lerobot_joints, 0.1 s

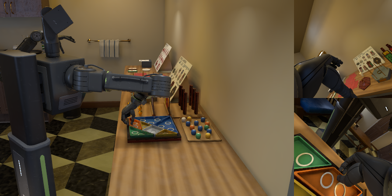R joints 83 52 -104 113 110 -68 -86, 367 -154 38, 8 -7 -99, -74 67 -11, 9, tips 12 29 104, 18 50 105, 4 51 105, -9 35 48, -19 35 44. L joints 140 114 -97 119 107 -58 -11, 397 431 397, 61 -22 -76, -72 26 -64, 81, tips 13 10 103, 18 -89 104, 3 -90 105, -11 -90 102, -24 -88 86. Torso joints 685. Base. Camera -541 -1108 606, 70 64 -31, 67 -74 0
{"right_j1.pos": 83.1, "right_j2.pos": 51.7, "right_j3.pos": -104.2, "right_j4.pos": 112.5, "right_j5.pos": 110.3, "right_j6.pos": -67.9, "right_j7.pos": -85.6, "right_grip.pos": 11, "right_thumb_x.pos": 12.2, "right_thumb_y.pos": 29.0, "right_thumb_z.pos": 104.0, "right_index_x.pos": 18.3, "right_index_y.pos": 49.6, "right_index_z.pos": 104.6, "right_middle_x.pos": 3.9, "right_middle_y.pos": 50.6, "right_middle_z.pos": 104.8, "right_ring_x.pos": -8.8, "right_ring_y.pos": 35.3, "right_ring_z.pos": 48.3, "right_little_x.pos": -18.7, "right_little_y.pos": 34.6, "right_little_z.pos": 44.0, "left_j1.pos": 140.0, "left_j2.pos": 113.5, "left_j3.pos": -97.0, "left_j4.pos": 118.7, "left_j5.pos": 106.8, "left_j6.pos": -57.5, "left_j7.pos": -10.7, "left_grip.pos": 100, "left_thumb_x.pos": 12.7, "left_thumb_y.pos": 10.4, "left_thumb_z.pos": 103.3, "left_index_x.pos": 17.7, "left_index_y.pos": -89.1, "left_index_z.pos": 104.2, "left_middle_x.pos": 3.4, "left_middle_y.pos": -89.6, "left_middle_z.pos": 105.2, "left_ring_x.pos": -10.5, "left_ring_y.pos": -90.1, "left_ring_z.pos": 102.1, "left_little_x.pos": -23.7, "left_little_y.pos": -87.9, "left_little_z.pos": 85.7, "t1.pos": 684.5, "forward.pos": 0.0, "left.pos": 0.0, "turn_left.pos": 0.0}

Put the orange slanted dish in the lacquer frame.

{"right_j1.pos": 83.0, "right_j2.pos": 51.6, "right_j3.pos": -104.3, "right_j4.pos": 112.5, "right_j5.pos": 110.3, "right_j6.pos": -67.9, "right_j7.pos": -85.6, "right_grip.pos": 19, "right_thumb_x.pos": 12.7, "right_thumb_y.pos": 25.9, "right_thumb_z.pos": 103.9, "right_index_x.pos": 19.8, "right_index_y.pos": 55.7, "right_index_z.pos": 105.1, "right_middle_x.pos": 4.3, "right_middle_y.pos": 52.3, "right_middle_z.pos": 105.3, "right_ring_x.pos": -8.8, "right_ring_y.pos": 33.9, "right_ring_z.pos": 52.1, "right_little_x.pos": -18.1, "right_little_y.pos": 33.6, "right_little_z.pos": 47.9, "left_j1.pos": 140.0, "left_j2.pos": 113.5, "left_j3.pos": -97.0, "left_j4.pos": 118.6, "left_j5.pos": 106.8, "left_j6.pos": -57.6, "left_j7.pos": -10.7, "left_grip.pos": 100, "left_thumb_x.pos": 12.7, "left_thumb_y.pos": 10.3, "left_thumb_z.pos": 103.3, "left_index_x.pos": 17.7, "left_index_y.pos": -89.1, "left_index_z.pos": 104.2, "left_middle_x.pos": 3.4, "left_middle_y.pos": -89.6, "left_middle_z.pos": 105.2, "left_ring_x.pos": -10.5, "left_ring_y.pos": -90.1, "left_ring_z.pos": 102.1, "left_little_x.pos": -23.7, "left_little_y.pos": -87.9, "left_little_z.pos": 85.7, "t1.pos": 684.5, "forward.pos": 0.0, "left.pos": -0.1, "turn_left.pos": 0.0}
